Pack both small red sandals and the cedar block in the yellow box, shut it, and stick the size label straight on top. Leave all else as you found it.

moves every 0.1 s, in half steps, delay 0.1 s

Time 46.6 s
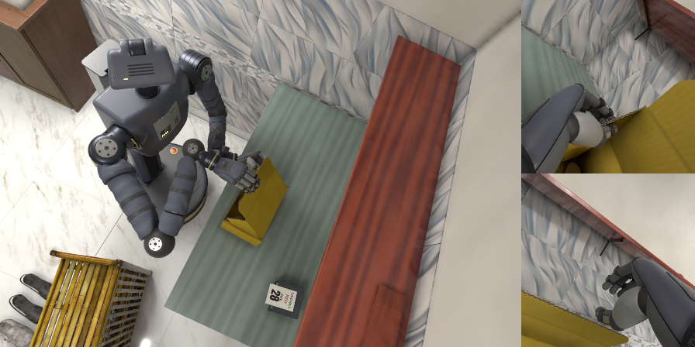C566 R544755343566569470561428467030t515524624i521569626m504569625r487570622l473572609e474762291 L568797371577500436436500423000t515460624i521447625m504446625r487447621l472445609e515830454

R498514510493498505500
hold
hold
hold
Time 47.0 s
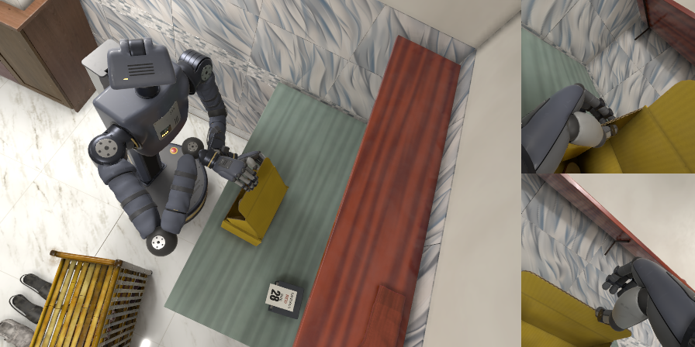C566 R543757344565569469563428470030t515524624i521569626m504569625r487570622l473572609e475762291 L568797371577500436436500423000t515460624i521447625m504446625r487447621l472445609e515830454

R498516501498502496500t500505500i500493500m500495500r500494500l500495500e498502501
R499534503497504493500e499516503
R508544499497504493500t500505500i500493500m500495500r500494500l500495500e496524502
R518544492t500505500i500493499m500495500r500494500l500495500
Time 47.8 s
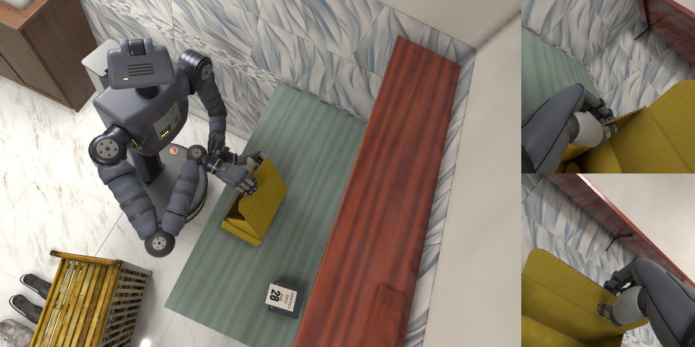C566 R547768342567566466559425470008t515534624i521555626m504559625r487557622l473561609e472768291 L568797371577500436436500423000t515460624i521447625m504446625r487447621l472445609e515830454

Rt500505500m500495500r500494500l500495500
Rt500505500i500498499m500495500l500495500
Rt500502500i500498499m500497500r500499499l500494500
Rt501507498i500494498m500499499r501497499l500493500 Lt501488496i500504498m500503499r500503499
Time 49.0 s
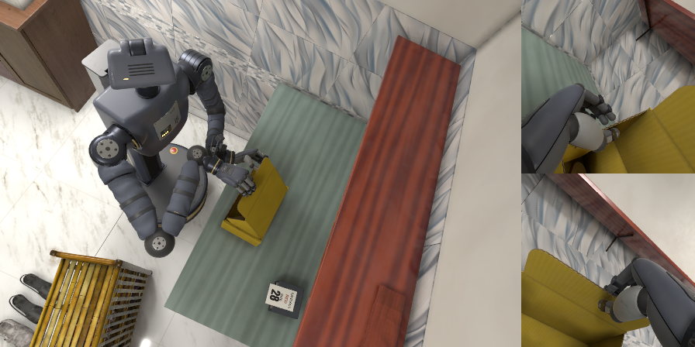C566 R547768342567566466559425470000t515537624i520550626m504551624r487551622l472552610e472768291 L564798375576502435435500424025t515473624i521434625m504433625r487435622l471433610e513831459

L501502567506516504500t500526500i500473500m500478500r500473500l499475499e518480599
L531502571510526507500t500527499i500473499m500474500r501480501l499478496e542456626
L548502560512530512500t500522499i500479499m500475500r500479500l501485495e554438623
L550500539514530516500t500515498i500489499l502489495e558430601
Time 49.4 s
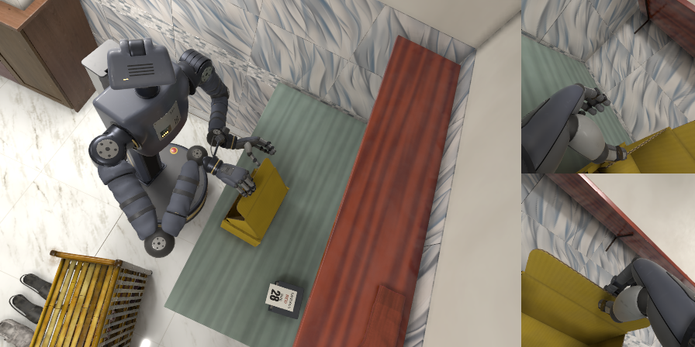C566 R547768343567566466559425470000t515537624i520550626m504551624r487551622l472552610e472768291 L568799389564510424423501436090t515505624i521400625m504402626r488404623l470404607e520822483

L548496514514528518500i500495499r500490499l502492495e560434567
L543492494516528521500r500495499
R496504500498502496500 L542492486517528523500r500497500
R493508503497502493500 L542494486518528521500i500499500
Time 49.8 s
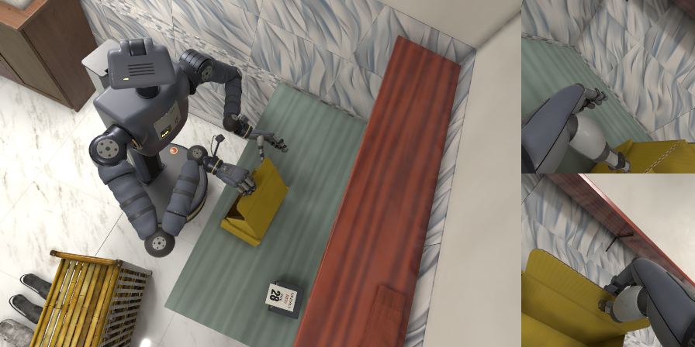C566 R547768342567565465558424470000t515537624i520550626m504551624r487551622l472552610e472768291 L577798389543527414412495454096t515512623i521395624m504394626r487394622l473399604e533809494

R488514507495500489500 L544496485518528521500
R483518510494500485500 L544494485517526523500
R478524510492500482500e496514502 L544494485517526523500
R476526510491500480500e495520502 L543494483517528523500
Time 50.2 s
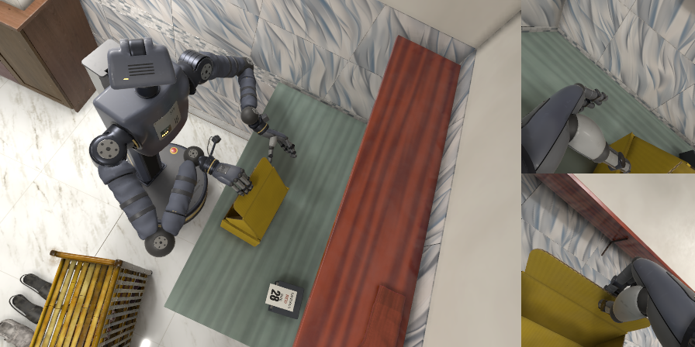C566 R543772344573556462550417474000t515537624i520550626m504551624r487551622l472552610e472771292 L586798386520543412406485471096t515512623i521395625m504394626r487393622l473399604e544796497

R478528510489500481500e490538507 L540492476516528521500
R478528510491500480500e483556510 L534490468516528521500
R480530509491500480500e476562510 L531490460516530521500
R482530508491500480500e473560512 L530488454515530520500
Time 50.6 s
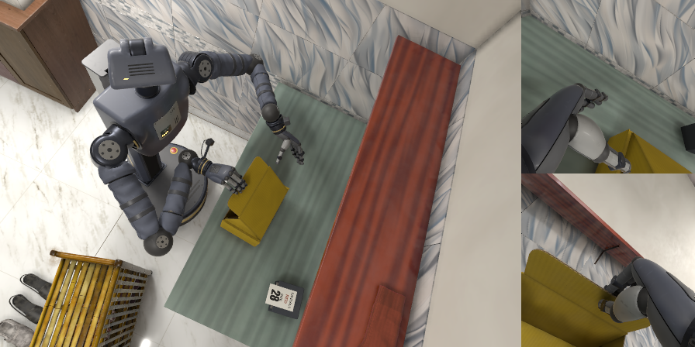C566 R539777347581542458538409481000t515537624i520550626m504551624r487551622l472552610e469782294 L593796379494555416405472489096t515512623i521395625m504394626r487393622l473399604e553787491

R484530507491500480500e474550509 L530486450513530520500
R485526506492500482500t501518493i500490496l502498499e477540508 L528486448513530520500
R489520505494500487500e479532507 L523490448514532518500
R493514503496500491500e483524505 L515494445514532518500
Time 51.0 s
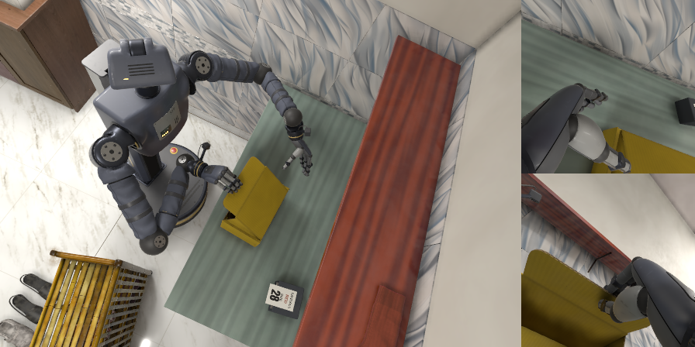C566 R535781348585530456526404487000t515537624i520550626m504551624r487551622l473552610e464791295 L598793369467560427409459507096t515512623i521395625m504394626r487393622l473399604e562784476

Re490514502 L499502439514530518500
L484510435514530518500
L472518431514530518500
L464520428514530518500
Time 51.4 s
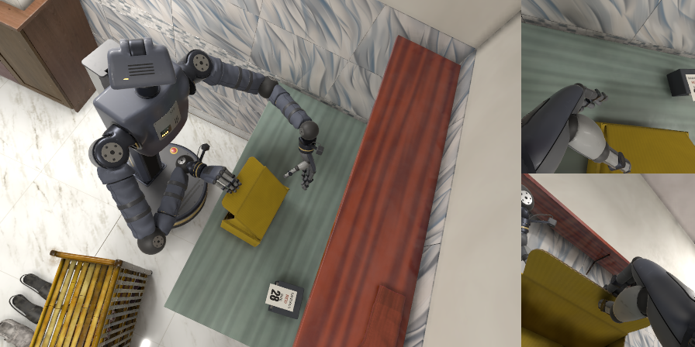C566 R535782349585528456525404488000t515537624i521550626m504551624r487551622l473552610e463792296 L595795355443560444420445522096t515512623i521395625m504394626r487393622l473399604e567781456

Ri500491496l500498499 L461522427514528518500
L461524426516528517500
L455528424518528516500
L454528424519526513500
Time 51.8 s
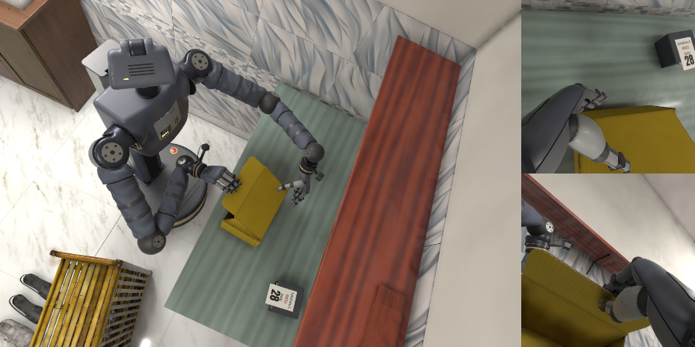C566 R535782349585528455525404488000t515537624i522550625m504551624r487551622l473553609e463792296 L585800340425557466434432531096t515512623i521395625m504394626r487393622l473398604e566777433

L463524440517518510500
L473516459511512506500
L487508481505506502500
hold
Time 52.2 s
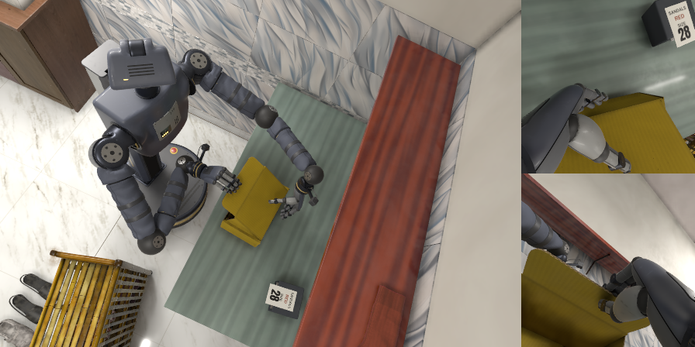C566 R535782348585528456525404488000t515537624i522550625m504551624r487551622l473553609e463792296 L578804331419555479441425531096t515512623i521395625m504394626r487393622l473398604e562772418

L501500502
hold
R498500501
hold
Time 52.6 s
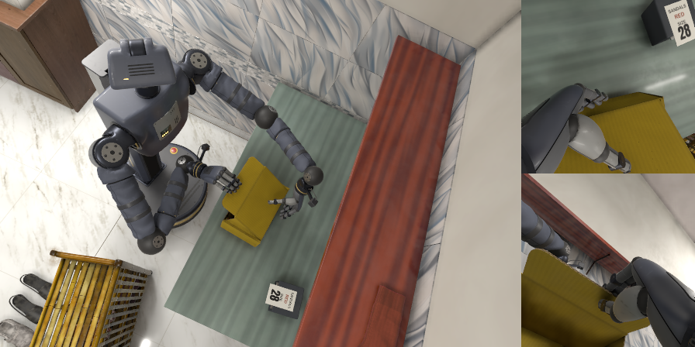C566 R535782349585528456525404488000t515537624i522550625m504551624r487551622l473553609e463792296 L578804331419555479441425531096t515512623i521395625m504394626r487393622l473398604e562773418

hold
R500500500i498491497l502498499
hold
hold
hold
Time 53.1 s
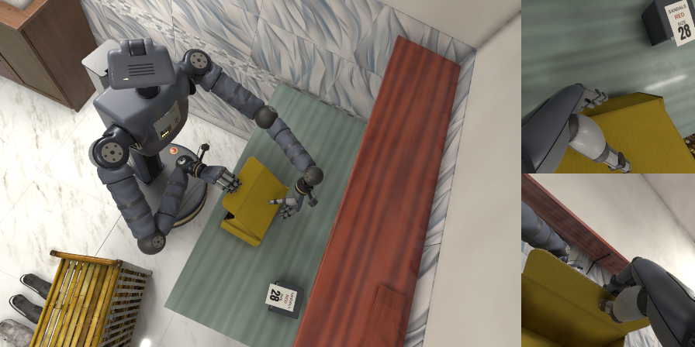C566 R535782349585528456525404488000t515537624i522551626m504551624r487551622l473553609e462792296 L578804331419555479441426531096t515512623i521395625m504394626r487393622l473398603e562773418

R500504500498502495500 L496504495501502502500
R500510500494502487500r501497499l501499499e488522507 L489508490502502504500
R500516500490504478500e477536512 L485508487502504504500
R499520498484504470500e474540516 L486508489503504503500
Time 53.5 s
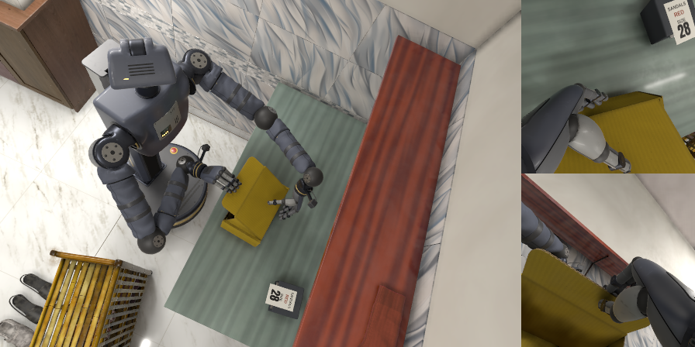C566 R535783349586521454519402490000t515537624i522551626m504551624r487551622l473554609e460796297 L577805330418554480443424531096t515512623i521395625m504394626r487393622l473398603e561772416

R502522499483502466500e479534516 L490504493
R504522498483502466500l500499500e489524514
R509524496482500469500e493520514
R516528493482500469500e494524516
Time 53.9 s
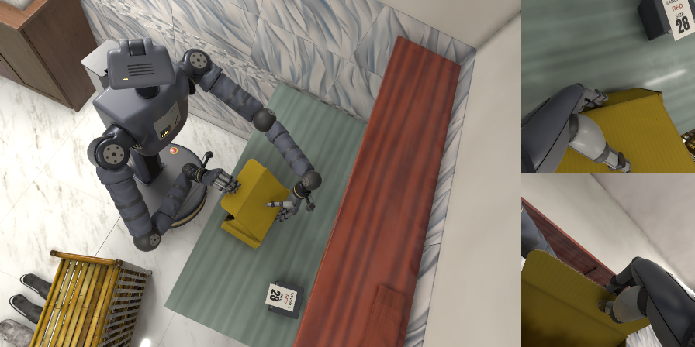C566 R535786348587495451495400502000t515537624i522551626m504551624r488551622l473555609e457802300 L576806329418554482443424531096t515512623i521395625m504394626r488391621l473397603e560772414

R523530488484500470500e502520519 Ll499498499
R527530486486500473500e507518521 Lr499505501
R531528482488500477500e508518523
R531526482488500479500e512514523 Lr499507502l499500500
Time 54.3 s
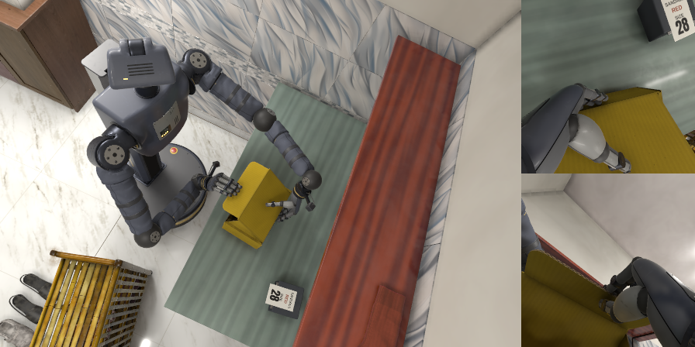C566 R538791347584471453475404514000t514538624i522551626m504552624r487552622l473553609e457807305 L576806329418555482443424531096t515512623i521395625m504393625r488389620l473395602e560772414

R528520485491500484500e513510519 Lr498507503
R521512488496500491500t503517494i498489496m501496498r500496498l499500500e508510514 Lr498508503l499500500
R512506493498500496500e503506507 Lr498508503
Lr498509503
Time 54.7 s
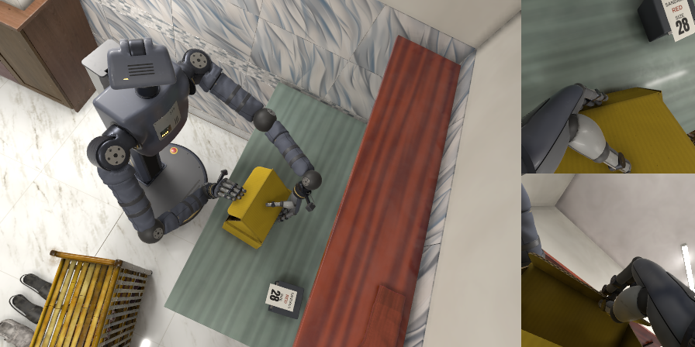C566 R542794344580459456464409520000t514538624i521551626m504552624r487551622l473553609e459809308 L576806329418555482443424531096t515513623i521395625m504394625r488390621l472395602e560772414

hold
Lr499510503
Lr499510503
Rt500493500i500501500m500499500r500499500
Rt499487502i500501500m500499500r500499500 Lr499510503
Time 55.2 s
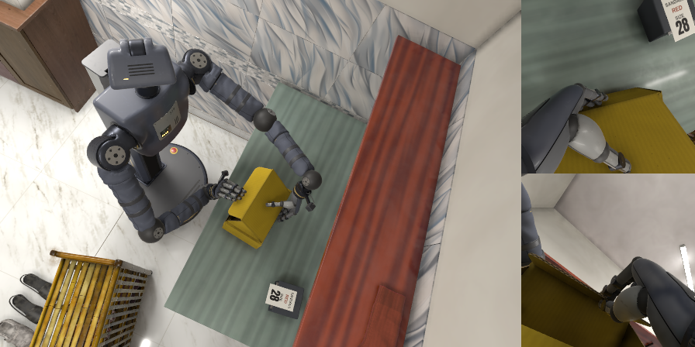C566 R542794344580459456464409520000t514537624i520551626m505552624r487551622l472553609e459809308 L576806329418555482443424531096t515512623i521395625m504394625r488391621l472396602e560772414

Rt497483502i500501500m500501500r501500500 Lr499510503
Rt496481502i500501500m500501500r500501500 Lr499509502
Rt496482500m500500499r500501500
Rt497482499m500499500
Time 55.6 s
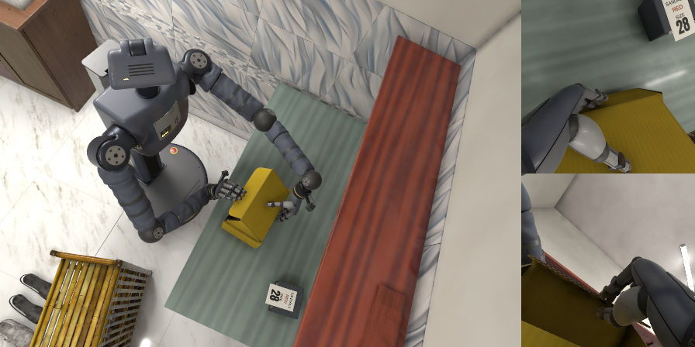C566 R543795344580459456464409520019t511518627i520551626m505552624r487551622l472553609e459809308 L576806329418554482443424531096t515512623i521395625m504394625r487394622l472396602e560772414

Rt497483498r500499500
Rt498487498
Rt499490498 Lr499507501
Rt499492499
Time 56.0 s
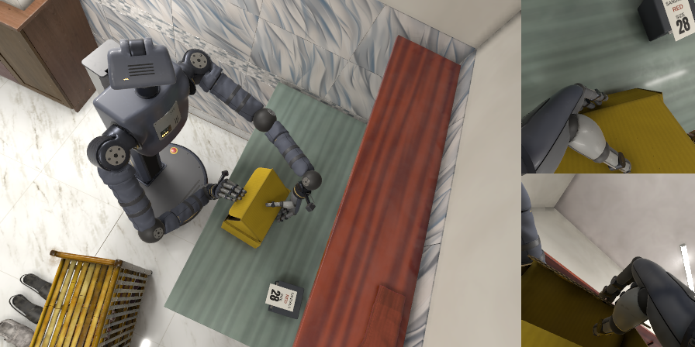C566 R543795344580459456464409520037t508499625i520550625m505552624r487551622l472553609e459809308 L576806329418554482443424531096t515512623i521395625m504394625r487394622l472396602e560772414

Lr499506501
Rt499494499
Ri500501500 Lr500506502
Lr500505502
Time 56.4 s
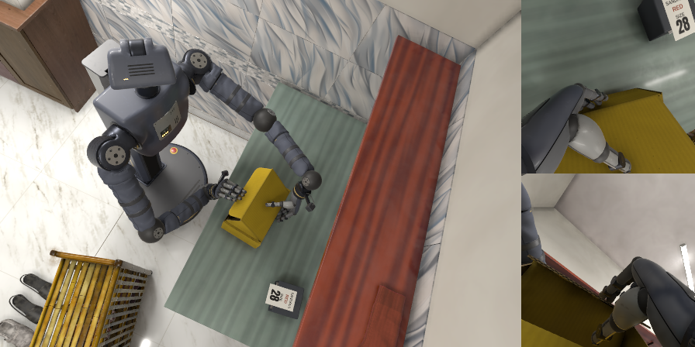C566 R543795344580459456464409520045t507491623i520550625m505551624r487551622l472553609e459809308 L576806329418554482443424531096t515512623i521395625m504394625r487394622l472396602e560772414

L497500499
Rt500499500
Lr500505501
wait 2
R504500498505500507500 L496500500
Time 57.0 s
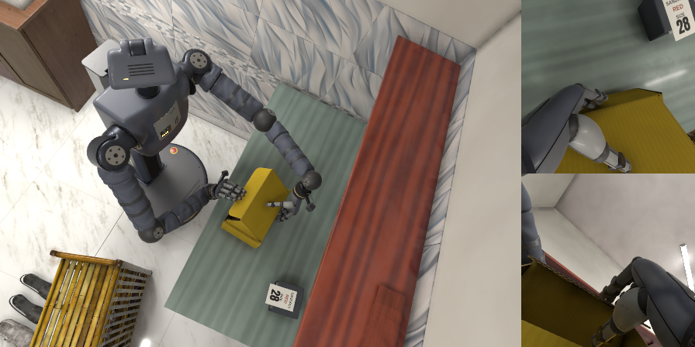C566 R543795344580459456464409520047t507489622i520550625m505551624r487551622l472553609e459809308 L576806329418554482443424531096t515512623i521395625m504394625r487394622l472396602e560772414

R505500496508502514500 L496500500498500501500r500504501
R505500496512504523500 Lr501504501
R506502493517504529500
R506502493519502533500 L496500500500500500500
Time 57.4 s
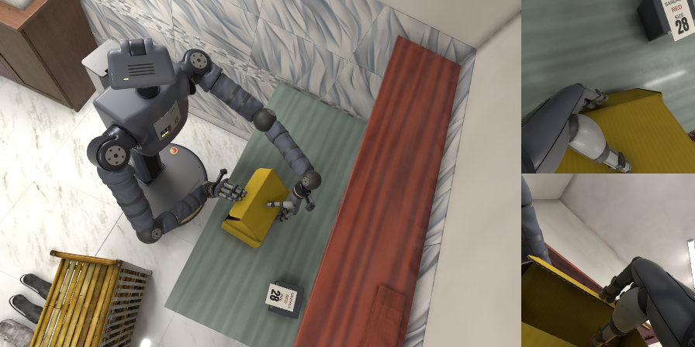C566 R543795344583472452476404514047t507489622i520550625m505551624r487551622l472553609e455810307 L576806329418554482443424532096t515512623i521395625m504394625r487394622l472396602e560772415

R506502493520502535500 Lr500504501
R505502496520502535500 L496500502500500500500r500504501
R505502496520500535500e489494490 L496502502499500498500
R505500498520500535500 L496502502
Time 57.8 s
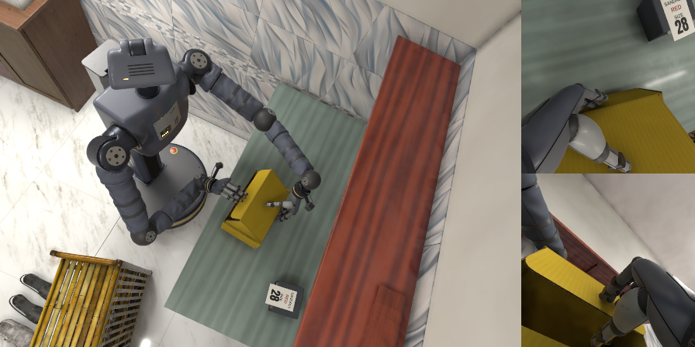C566 R544796343586500449500400500047t507489622i520549625m504552624r487550622l472553609e451809305 L575806329419555482442425532096t515512623i521395625m504394625r488393621l472396602e561773416

R505502498520500535500 L496502502497500499500
R505504496520500535500i500503501 L496502502497500499500r499504502
R507502495520500535500i500504501e502494495 L496502502498498496500
R507502495520500535500i500501501e509492496 L496502500498498496500
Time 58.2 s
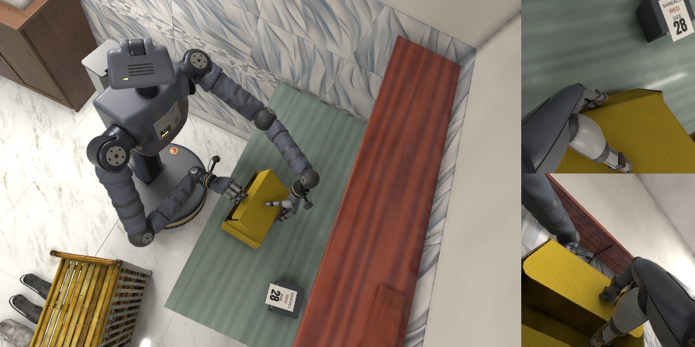C566 R544797343583528451525404486047t507489622i520550626m504551624r487550622l472553609e450809304 L575806329420557481440427533096t515512623i521395625m504394625r488393622l472396602e561775418

R507504495520500535500e512494497 L495502502498500496500r499504501
R505504498517500529500e511496500 L495504502497500497500
R504502498514500522500 L495504502496500495500r499504501
R504502498508500514500
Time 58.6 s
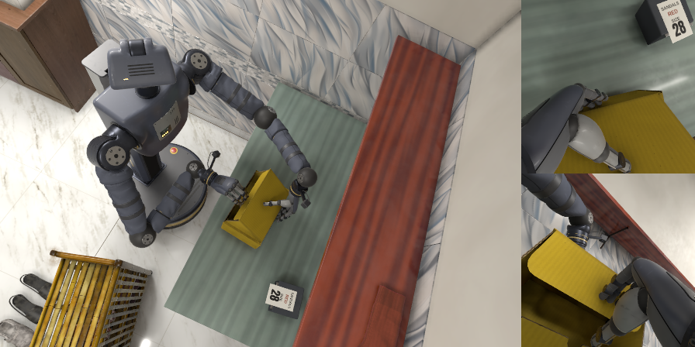C566 R545799342574552457545414474047t507489622i520549625m504551624r487550622l472553609e452808304 L575807329422559479437430535096t515513623i521395625m504394625r488393622l472396602e562776420

hold
R502502499 L496502500
hold
hold
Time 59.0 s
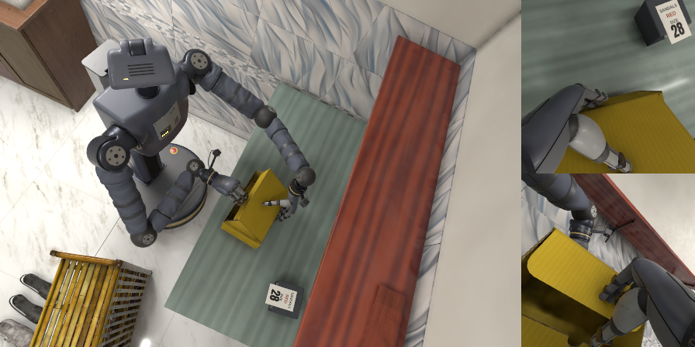C566 R545799342572556458548417472046t507489622i520549625m504551624r487550622l472553609e453808304 L574807330423560479437431535096t516513623i521395625m504394625r488393622l472396602e562777421

Lt499499500
hold
Lr499503500
hold
Lt499498500
hold
Lt499498500r499503501
Lt499497501
Lt499496501
Lt499495501r499504502
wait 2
Lt498498500
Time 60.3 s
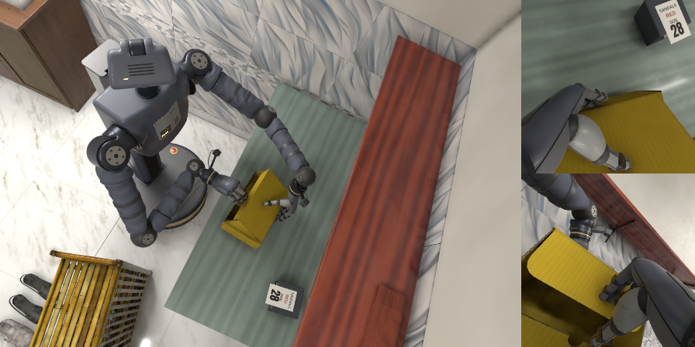C566 R545799342572556458548417472046t507489622i520548625m504551624r487550622l472553609e453808304 L574806330423560479437431535096t516510623i521395625m504394625r487393622l472396602e562777421

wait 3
Lt498498501r499505501
Lt498497501
R500506500 L496504502498500496500
R495518502 L491506504494500487500t498498500
R490532507 L488510507489500481500r500504501e510520542
R488536507497500499500 L486510508488500479500t498498500
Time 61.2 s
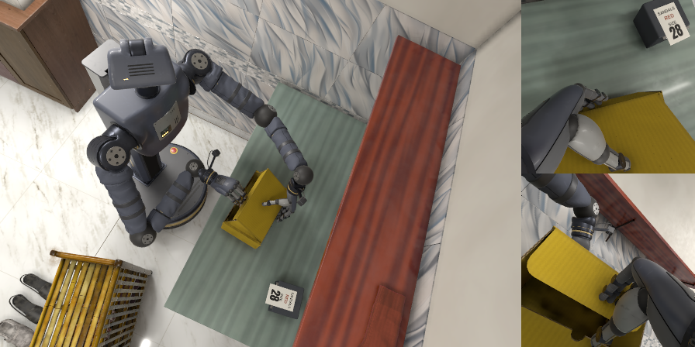C566 R544803343572556458548417472046t507489622i520548625m504551624r487550622l472553609e451809304 L574807330428565476431438538096t516510623i521395625m504394625r487394622l472396602e563779425

R486538508498500496500 L485510506488500479500r500503501
R484540509498500495500m500501500e483510505 L487512506488500479500t497498500
R481534511498500495500 L487512506488500479500r500502501
R477518512 L487512506488500479500
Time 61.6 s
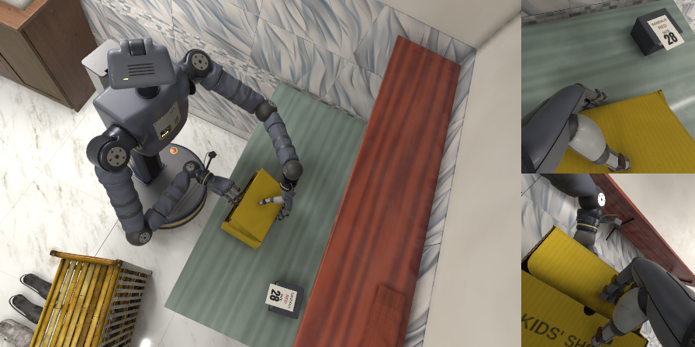C566 R540810345574552457545415474046t507489622i520548625m504551624r487550622l472553609e447812306 L572809331439574470423453543096t515509623i521395625m504394625r487395622l472396602e564783433

R469502509499500498500 L488514507488500479500
R460496498496498495500 L488516507488500479500r500501500
R457498486495496493500 L489516505488500479500r500499500
R461500482497496493500 L491516504486500478500r500498499
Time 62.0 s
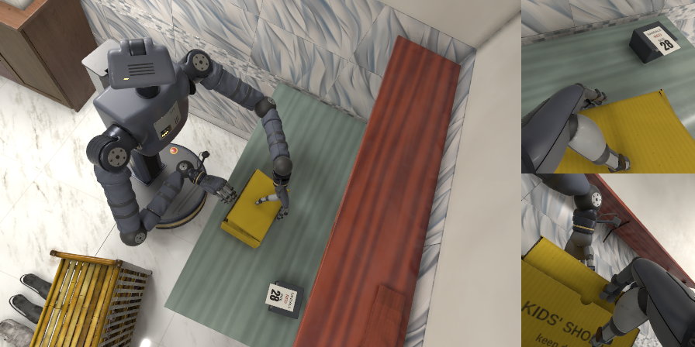C566 R532810345576549457542413476047t507489622i520550625m504552624r487550622l472553609e440812304 L570811332451579464417470546096t516509623i521395625m504394625r487396622l472396602e563786439

R473498483497498493500e476486480 L493516503486500478500
L493516505489500481500r500498499
R499500498 L495516502490500483500
L496514502492500486500l499500500
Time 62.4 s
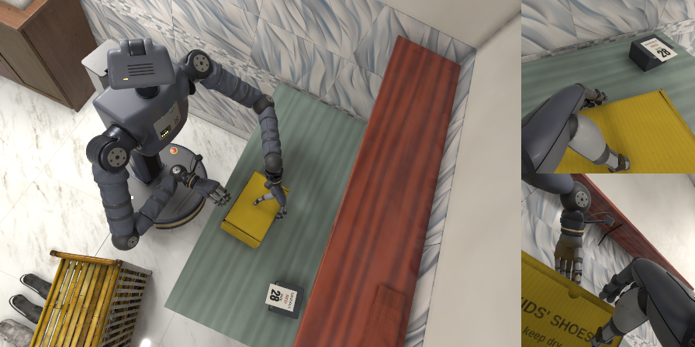C566 R529810343578545457540411478047t507489622i520550625m504552624r487550622l472553609e437810301 L570813332463582457413487548096t515509623i521395625m504394625r487393621l472395602e562790444

L496512502494500492500
L498510501496500495500
L500508500
L504500498
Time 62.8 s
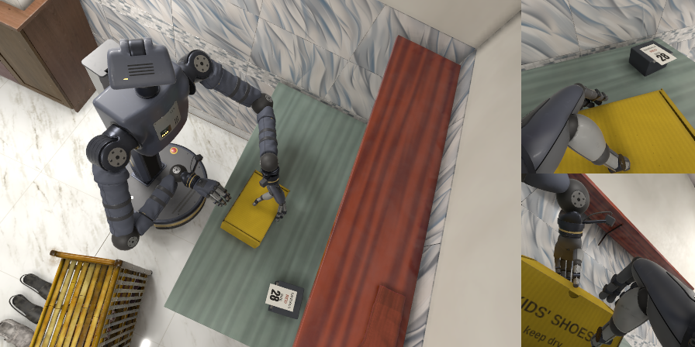C566 R529810343578545457540411478047t507489622i520550625m504552624r487550622l472553609e437810301 L570814332467583454413492549096t515510623i521395625m504394625r487393621l473395602e562792445

L509488496500500500500
L512472493t499499501
L512466493t501503501
Lt502504500
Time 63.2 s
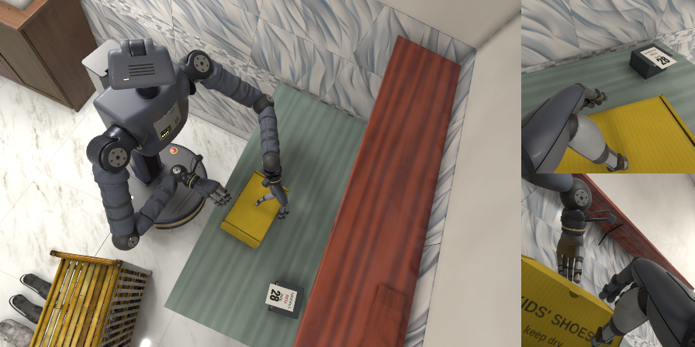C566 R529810343578545457540411478047t507489622i520550625m504552624r487550622l472553609e437810301 L572809331467583455413492549096t513509623i521395625m504394625r487393621l472396603e563789443

L502494499
hold
hold
R505488491499504503500t508510502i501512501m500517501r501518500l500516500 L502488505501500497500
R509474481500508504500t508516502i501518500l500518500 L506476513505504496500e512478508
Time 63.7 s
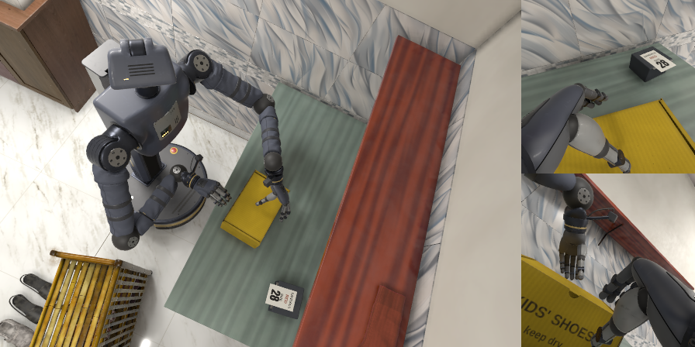C566 R529810343578546456540411478048t507489622i520551625m504552624r487551622l472553609e437810301 L572808331467583455413492549096t515512623i521395625m504394625r487393621l472396603e563788443

R518456466499512507500 L514472531509510490500e517468519
R526440454496516511500t502511500 L519478548514514483500e516468532
R530426445495520513500t501513500 L523484562519518479500
R532422438496522515500t500518500 L524490568522520475500
